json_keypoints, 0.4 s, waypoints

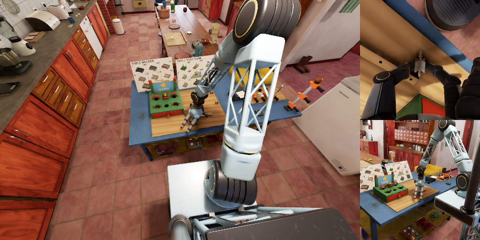R 555 -7 42, -1 -1 -100, -61 79 0, 25, tips 0 -26 176, 30 125 157, 0 22 178, -30 125 157. Base. Camera 11 193 860, 57 -8 -82, -14 -99 0
{"arm": {"points": [556.3, -6.0, 161.7, 569.1, -24.8, 41.7, 541.7, 10.7, 41.6], "thumb": [0.0, -25.7, 175.9], "index": [30.3, 124.6, 156.9], "middle": [0.0, 22.4, 178.1], "ring": [-30.3, 124.6, 157.1]}, "base": [0.0, 0.0, 0.000]}

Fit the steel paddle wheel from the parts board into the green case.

{"arm": {"points": [556.4, -6.0, 166.6, 563.0, -16.5, 46.6, 548.0, 2.6, 46.5], "thumb": [0.0, -21.1, 175.0], "index": [30.3, 117.4, 163.1], "middle": [0.0, 16.0, 176.2], "ring": [-30.3, 117.7, 163.0]}, "base": [0.1, 0.0, 0.000]}
